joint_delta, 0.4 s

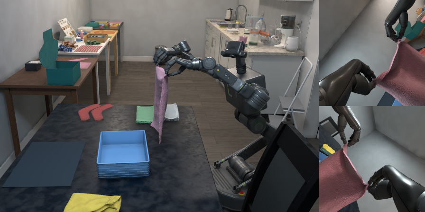R joints 125 17 -73 83 49 -58 32, 668 42 1170, 71 9 -70, 54 56 63, 0, tips 16 43 123, 21 58 126, 4 54 124, -13 50 121, -28 53 109. L joints 128 56 -79 88 87 -42 -4, 667 253 1170, 71 -13 -69, -54 53 -65, 1, tips 15 -41 123, 21 -57 125, 4 -57 125, -12 -53 122, -28 -55 109. Torso joints 134. Base. Camera 1158 1804 1632, -26 -89 -37, -96 27 2

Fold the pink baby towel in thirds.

R488522505587531433534500t500505498i499493498m500500500r500500500l500500500 L497553500584514443524499t501495498i500505498m500502499r500500500
